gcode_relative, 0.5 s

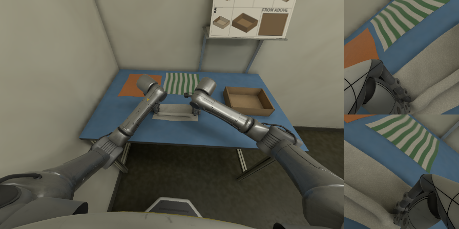R 649 -89 824, -29 0 -96, 96 0 -29, 0, tips 17 42 133, 26 54 136, 5 53 135, -11 51 131. L 649 149 823, -30 0 -96, -96 0 30, 0, tips 16 -36 133, 25 -50 134, 8 -49 134, -11 -51 131. Base. Head 5 50. Camera 133 6 1415, 64 6 -77, 9 -100 0

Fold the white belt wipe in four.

T1 G91 G1 X7.6 Y-0.6 Z10.6 A-0.3 B7.5 C-0.1 S0.0
T2 G91 G1 X6.6 Y-0.7 Z10.5 A0.1 B7.6 C0.1 S0.0
